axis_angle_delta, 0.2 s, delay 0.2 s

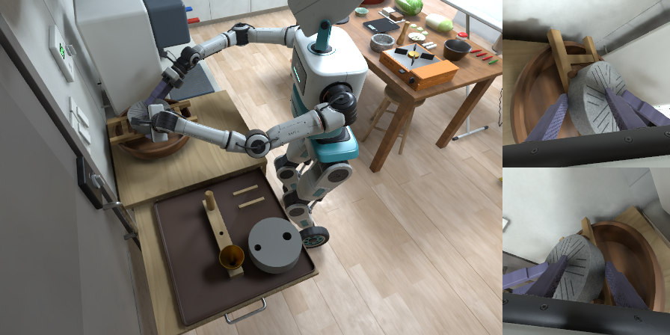R 740 -66 119, 71 50 -50, -4 -68 -73, 73. L 746 59 119, 45 -66 -60, 0 -67 74, 72. Base. Camera 461 989 938, -8 -63 -78, -99 14 0

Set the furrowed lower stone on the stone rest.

right position: 0.0 0.1 0.0; rotation: -0.97 -0.10 0.24 2.1; gripper: 8.3
left position: 0.0 -0.2 0.0; rotation: 0.96 -0.13 -0.24 2.1; gripper: 8.2
base: 0.0 0.0 0.0
